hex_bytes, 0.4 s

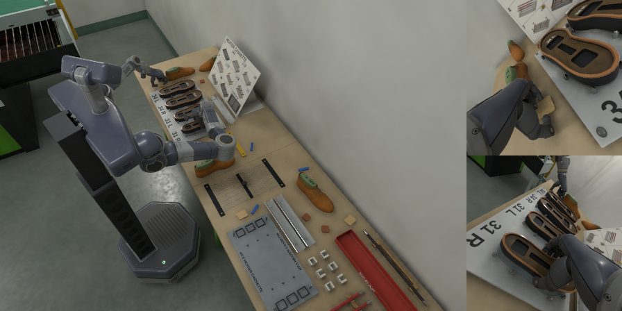R -221 1232 1189, 1 100 2, -49 -1 87, 54, tips 15 12 125, 21 80 126, 4 82 125, -13 82 121, -27 89 109. L -505 1284 1586, 2 100 1, -93 3 -36, 19, tips 16 -22 106, 17 -69 108, 6 -44 68, -10 -41 61, -21 -40 55. Base. Camera 2129, -2 79 61, 100 2 0

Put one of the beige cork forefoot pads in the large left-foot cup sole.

7FB7F98A48007F08009887FE7AC81180584580B80081B80C800800800800800800800800800800800800D0E800800800800800800800800800800800800800800800800800800
